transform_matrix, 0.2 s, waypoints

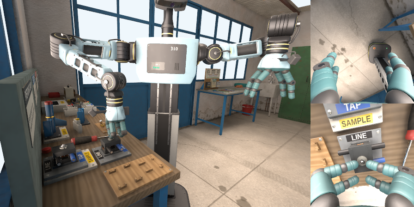R 379 -186 58, 0 0 -100, -87 -49 0, 13, tips 19 -15 109, 19 15 109, -19 14 109, -19 -14 109. L 365 361 253, 0 0 -100, 0 -100 0, 112, tips 19 66 131, 19 -66 131, -19 -66 131, -19 66 131. Base. Camera 922 -12 327, -97 -4 -22, -5 100 3
right matrix: 0.493 -0.870 0.003 0.379 -0.870 -0.493 0.001 -0.186 0.000 -0.003 -1.000 0.058; gripper: 0.013; thumb: 0.019 -0.015 0.109; index: 0.019 0.015 0.109; middle: -0.019 0.014 0.109; ring: -0.019 -0.014 0.109
left matrix: 1.000 0.001 -0.002 0.365 0.001 -1.000 -0.001 0.361 -0.002 0.001 -1.000 0.253; gripper: 0.112; thumb: 0.019 0.066 0.131; index: 0.019 -0.066 0.131; middle: -0.019 -0.066 0.131; ring: -0.019 0.066 0.131
base: 0.000 0.000 0.000

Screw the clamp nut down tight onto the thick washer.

right matrix: 0.650 -0.760 0.001 0.376 -0.760 -0.650 0.001 -0.188 0.000 -0.002 -1.000 0.058; ring: -0.019 -0.014 0.108
left matrix: 1.000 0.001 -0.001 0.365 0.001 -1.000 0.000 0.361 -0.001 0.000 -1.000 0.253
